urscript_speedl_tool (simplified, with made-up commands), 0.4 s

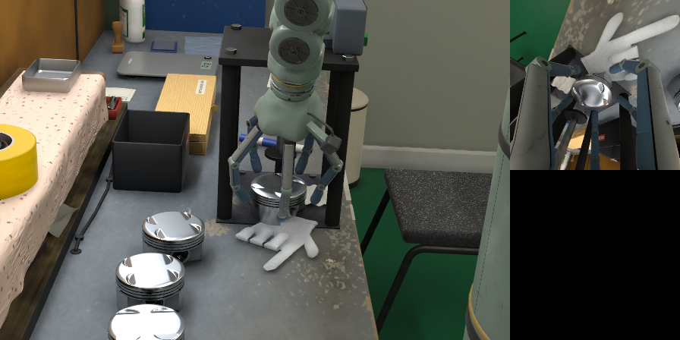R 65 549 1160, -2 94 35, -96 -11 25, 96, tips 0 -54 191, 51 -17 191, 31 43 191, -32 44 192, -52 -17 191. Camera 604, 2 41 91, 100 -5 0

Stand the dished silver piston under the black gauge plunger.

speedl(in_tool([0.103, -0.028, -0.045, 0.06, 0.09, 0.05]), a=5)
rq_move(140)
set_thumb([0.000, 0.023, 0.000])
set_index([-0.026, 0.007, -0.002])
set_middle([-0.018, -0.024, -0.002])
set_ring([0.015, -0.023, -0.002])
set_little([0.027, 0.009, -0.002])
